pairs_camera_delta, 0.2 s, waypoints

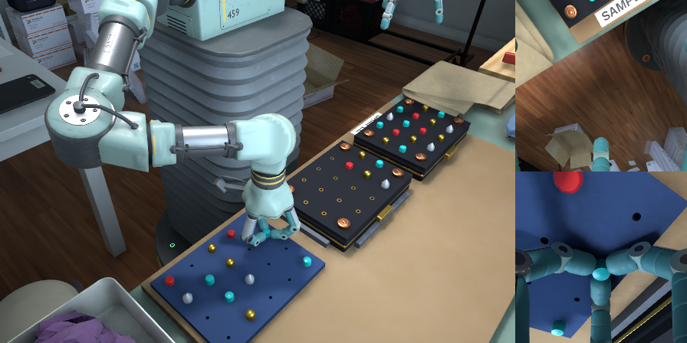R 18 127 825, -1 76 65, 69 -47 55, 12, tips 0 -14 131, 12 7 131, -12 7 131. L 352 -380 1007, -1 76 65, -70 46 -55, 142, tips 0 82 147, 71 -41 147, -71 -41 147. Base. Camera 661, 1 -76 -64

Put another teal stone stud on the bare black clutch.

R: position x=+0 y=-5 z=-4 grip=-12 thumb thumb_x=+0 thumb_y=+2 thumb_z=-1 index index_x=-3 index_y=-2 index_z=-1 middle middle_x=+3 middle_y=-2 middle_z=-1 | L: position x=+0 y=+0 z=+0 rotation rx=+0.0 ry=-0.1 rz=+0.1 | base forward=+0 left=+0 turn_left=+0.0
